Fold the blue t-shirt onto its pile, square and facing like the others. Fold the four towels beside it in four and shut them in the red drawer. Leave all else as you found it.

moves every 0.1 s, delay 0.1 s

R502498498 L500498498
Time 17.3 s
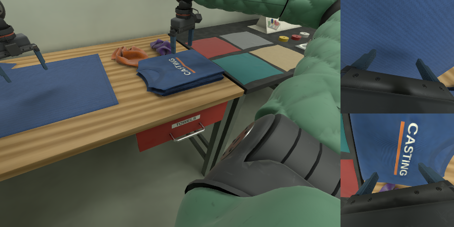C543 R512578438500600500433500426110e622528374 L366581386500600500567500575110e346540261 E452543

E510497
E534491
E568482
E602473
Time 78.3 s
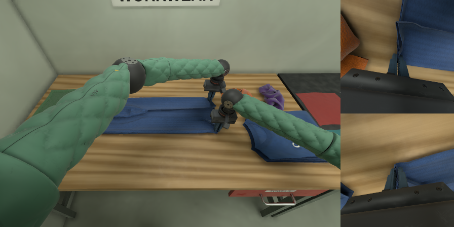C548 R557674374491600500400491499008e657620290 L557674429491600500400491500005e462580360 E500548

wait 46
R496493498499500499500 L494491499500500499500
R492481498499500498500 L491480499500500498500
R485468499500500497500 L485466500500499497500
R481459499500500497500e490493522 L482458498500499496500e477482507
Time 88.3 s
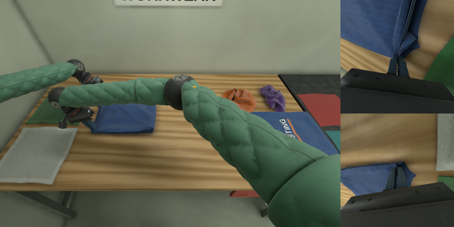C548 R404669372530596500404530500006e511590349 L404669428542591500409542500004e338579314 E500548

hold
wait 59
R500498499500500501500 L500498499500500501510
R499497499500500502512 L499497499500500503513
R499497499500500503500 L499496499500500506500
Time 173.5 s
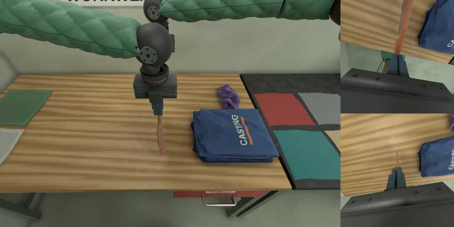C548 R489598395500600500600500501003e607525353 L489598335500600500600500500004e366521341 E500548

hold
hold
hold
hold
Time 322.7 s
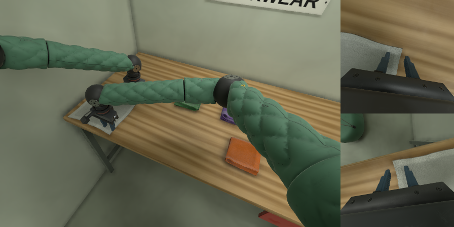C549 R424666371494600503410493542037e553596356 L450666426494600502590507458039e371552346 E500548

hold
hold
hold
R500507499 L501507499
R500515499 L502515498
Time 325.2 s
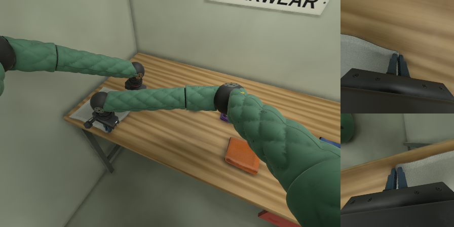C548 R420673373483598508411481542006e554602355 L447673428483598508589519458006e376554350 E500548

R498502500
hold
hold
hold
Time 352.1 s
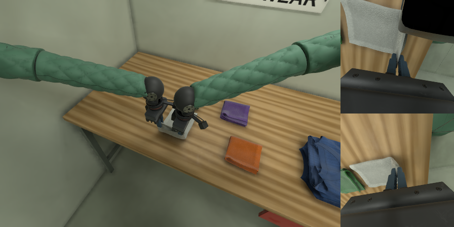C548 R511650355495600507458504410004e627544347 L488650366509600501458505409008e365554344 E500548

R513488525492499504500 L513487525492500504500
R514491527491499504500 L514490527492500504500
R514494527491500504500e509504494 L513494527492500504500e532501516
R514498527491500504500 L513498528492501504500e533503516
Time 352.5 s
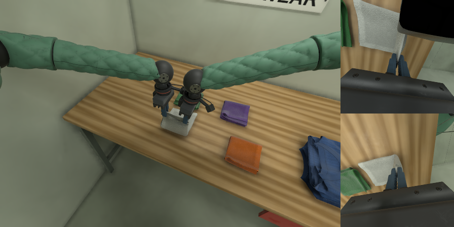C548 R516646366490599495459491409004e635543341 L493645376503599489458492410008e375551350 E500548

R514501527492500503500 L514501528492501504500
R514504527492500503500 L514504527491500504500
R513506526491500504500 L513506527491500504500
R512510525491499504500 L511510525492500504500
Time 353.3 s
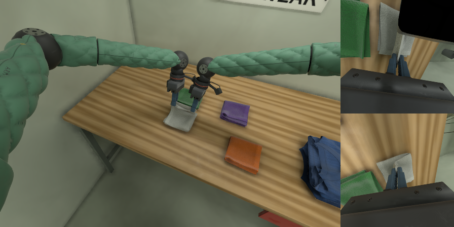C549 R527653387479593470462463415004e637553339 L504653398491593464459464416008e401558360 E500548

R506523513491500504500e485528508 L505524513491500505500e543528506
R504521508492500504500e486527507 L503522508493501504500e537526504
R502515505494500503500 L502516505495501503500e528521501
R500507501 L500507502e519514501
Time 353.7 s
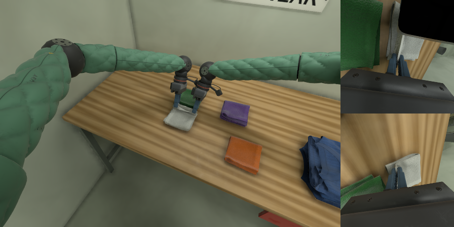C549 R529663392473587459465451420004e634562340 L506663403486587453461452421008e415567361 E500548

R499501499 L499501499499500500500e513509501
hold
hold
hold
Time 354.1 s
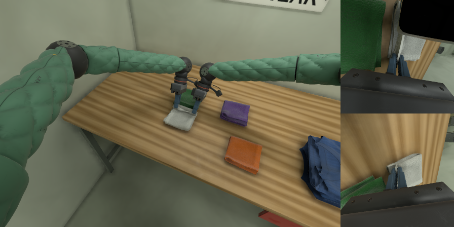C549 R529663393473586458465450421004e633564341 L507664403485586452462450422008e417568362 E500548

hold
R499500500 L498499500
R498499500 L497499500
R498499499 L497499499
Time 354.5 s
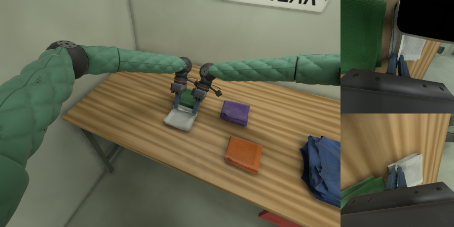C549 R529664393473586458465450421004e633564341 L506664404485586452462450422008e417568362 E500548

hold
hold
hold
R500498499500499500509 L499499499500500500497
hold
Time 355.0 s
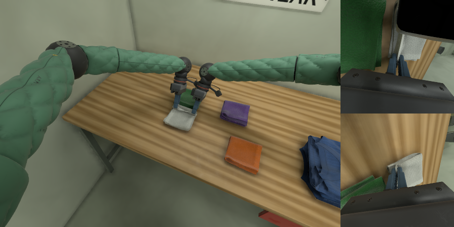C549 R529664393473586458465450421004e633564341 L506664404485587452462450422008e417568362 E500548

R499498499500500500510 L499498500500500500503
R499499500500500500506
L500498500500500500508
R500498500
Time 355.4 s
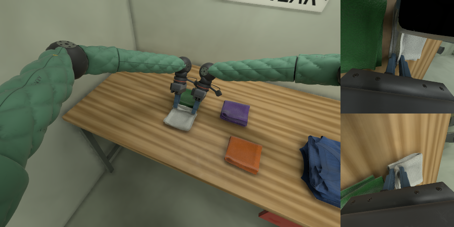C549 R529664393473586457466450421014e633564341 L506664404485586452462450422017e417568362 E500548

R500498499500500500509 L500498499500500500506
R500498500 L499498499
L499498500
hold
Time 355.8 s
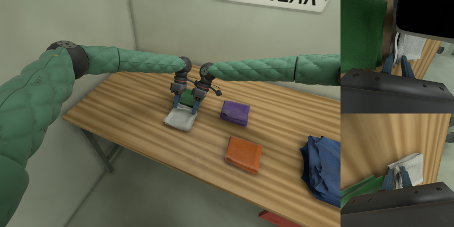C549 R529664394473586457466450421023e633565341 L506664404485586452462450422023e417568362 E500548

R499498499500500499503 L500499499500500500503
hold
R500495502502500499500 L501495502502500499500
R504489508505501498500 L503488508505500498500
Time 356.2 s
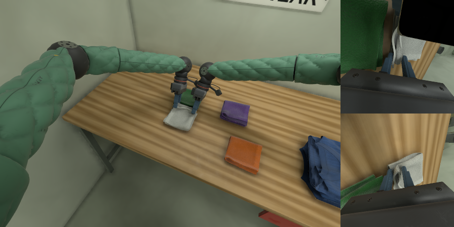C549 R529664394473586457465450421026e632564341 L507664404485586452462450422026e418569362 E500548

R506479510508501496506 L504479511509500496506
R506469506512500494500e503476500 L503470510513499494500e489482500
R505463499515500493505e506469498 L499463507515499493505e481475499
R507462491515500493500 L497462504514500494500
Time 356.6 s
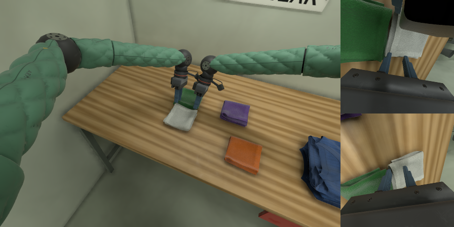C549 R531655397478593470462463415037e635558340 L508655408491593464460464416037e413563361 E500548

R510465485513500494503 L497465500513500494503
R512470481511499496500e516479487 L498470498511499495500
R514473478511497497500e517481485 L498473496510499496500
R515476473510494497500e520484482 L497477492509500497500
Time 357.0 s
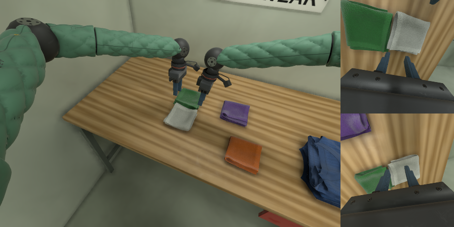C549 R536642391486598487461483410040e643544335 L507642409499598482458483411040e402552360 E500548

R518477467510491498504e523488478 L495477489509500498504
R520479462509490499500e527491473 L495478485509500498500
R521482458508488499500 L495482482507500499500
R523485454508486500500 L495486480506500500500
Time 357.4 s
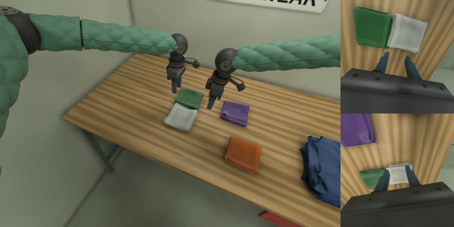C549 R544633378489599500472497404044e654537323 L506633405502600495458496409044e394545358 E500548

R522489457506486500500 L495489481504500501500
R519493464504489501500e523503471 L496493484503500501500e500495499
R511497477502492500500 L497497489501500501500
R504498489500496500500
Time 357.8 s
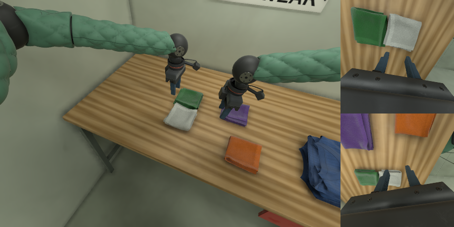C548 R553630363487599506489505401044e667537309 L504630399501600500458501409044e389540357 E500548

L498499498
R498499499
hold
hold
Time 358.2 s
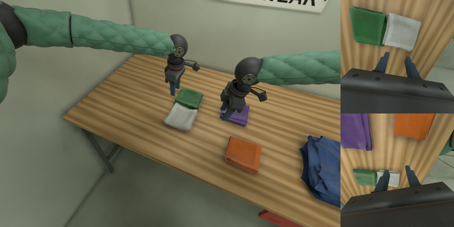C548 R553630361487599505491504400044e669537306 L504630398500600500458500409044e389540356 E500548

R500498498
R500498498 L500497497
R500497498
hold
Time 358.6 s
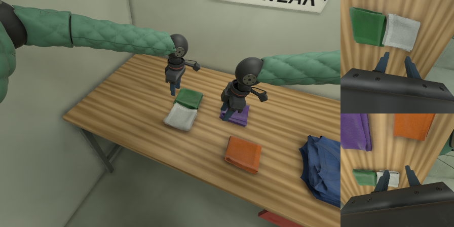C548 R553630361487599505491504400044e669537306 L504629397500600500458500409044e389540356 E500548

L499498499
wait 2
L498499499
hold
L497499499 B500500498
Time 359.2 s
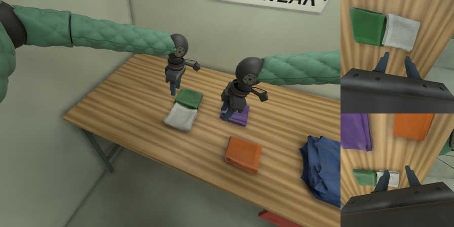C548 R554629361487599505491504400044e669537306 L504629397500600500458500409044e389539356 E500548

L496498499500499500500 B500501497
R499499499 L494498499 B500501496
L493498499 B500501496
L492499499501499500500 B499500495
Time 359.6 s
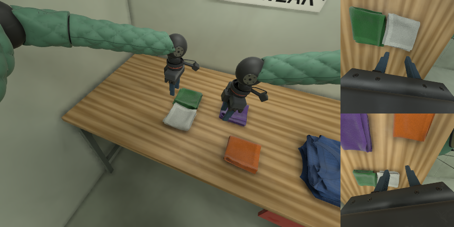C548 R553629361487599505491504400044e669537306 L503629397500600500459500409044e388539356 E500548

L492499500 B499501494
L491498499500498500500 B500501492
L490498499 B500501491
L488499500500498500500 B499501491
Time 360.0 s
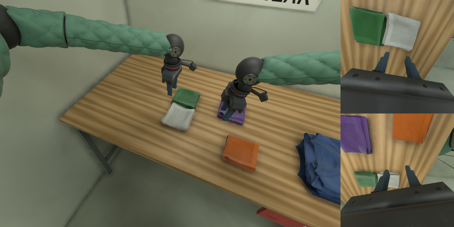C548 R554629361487599505491504400044e669537306 L500629397500600500460500408044e385539355 E500548

L488499500500498500500 B499502491
L486498499500497500500e495502498 B500502489
L485498499e493501497 B500501488
L485499499500498500500e493502497 B499501488
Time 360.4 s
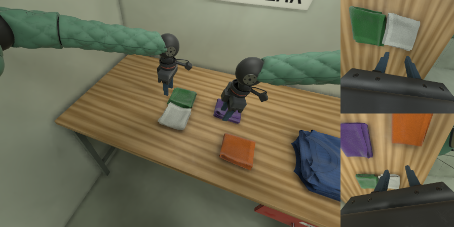C548 R553629361487599505491504400044e669537306 L495629398500600500463500407044e382539353 E500548

L484499499500497500500e493504497 B499502487
L483498498500497500500e491503496 B499502486
L481498499500497500500 B500502485
L480499499500497500500 B500502485
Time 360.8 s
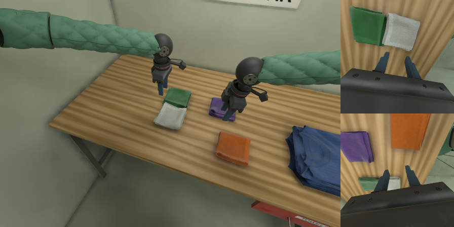C548 R554629361487599505491504400044e669537306 L489629398500600500466500406044e376539350 E500548

L480499498500497500500 B499503484
L480499498500496500500 B499503483
L479498497500496500500 B499502482
L477498497500496500500e488501493 B499502481
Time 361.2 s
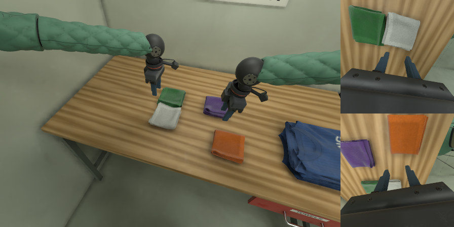C548 R554630361487599505491504400044e670537305 L482629397500600500471500404044e370539347 E500548

L477499497500496500500 B499503481
L477499497500496500500 B499503480
L475500496500496500500 B499503479
L474499496500496500500 B499503479
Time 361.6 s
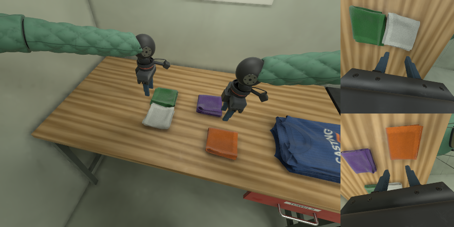C548 R554630361487599505491504400044e670537306 L472629397500600500476500403044e363539343 E500548

L474498495500496500500e484502489 B499503479
L474499495500496500500e485500489 B499503478
L474499494500495500500 B499503477
L472498494500495500500 B499503477
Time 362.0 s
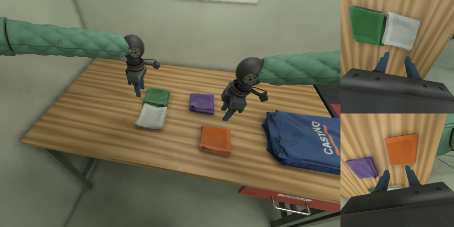C548 R554629361487599505491504400044e670537305 L463629395500600500482500402044e355538337 E500548

L472498493500495500500 B499503477
L472499492500495500500 B499504476
L472499492500495500500e484501486 B499504475
L471498492500495500500 B499503475
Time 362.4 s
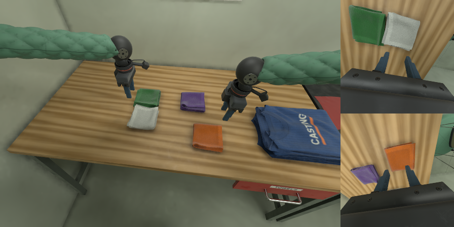C548 R554629361487599505491504400044e670537306 L451629393500600500489500401044e347539330 E500548

L472498491500495500500 B499503475
L472500489500495500500 B499504475
L471499489500495500500 B499504474
L470499489500495500500e485503483 B499503474
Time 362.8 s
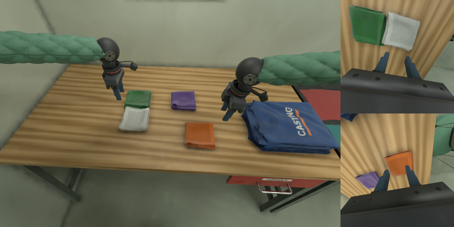C548 R554630361487599505491504400044e670538306 L440629390500600500496500400044e338539322 E500548

L471499489500495500500e486500483 B499503474
L472499488500495500500 B499504474
L472498487500495500500 B499504474
L471498486500495501500 B498504474
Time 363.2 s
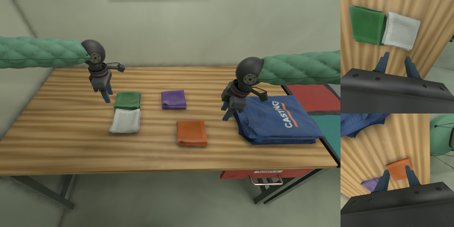C548 R554629361487599505491504400044e670537306 L428629386501600500504500400044e330539312 E500548

L471499486500494501500 B498504473
L472499485500494500500 B499504473
L472499484500495500500e487502479 B499504473
L473499485500495500500 B499504473
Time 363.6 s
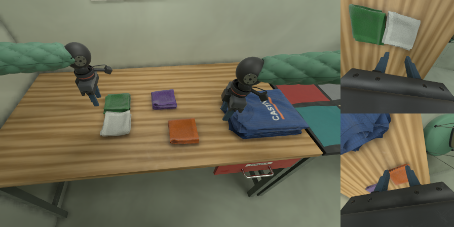C548 R554629361487599506491504400044e670537306 L417629380500600501512501401044e323541301 E500548

L473498484500494500500 B499504473
L473498483500494500500 B499503473
L474498483500495500500 B499503473
L475499482500495500500 B499504473
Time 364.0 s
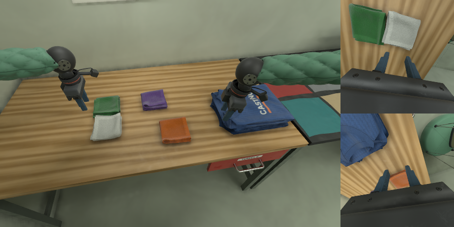C548 R554630361487599505491504400044e670538306 L405630374500600501519501402044e316543289 E500548

L476499482500495500500 B499504474
R500499499 L475499481500495500500 B498504474
L476498481500495501500 B498503474
L477498481500494501500e492502477 B499503475
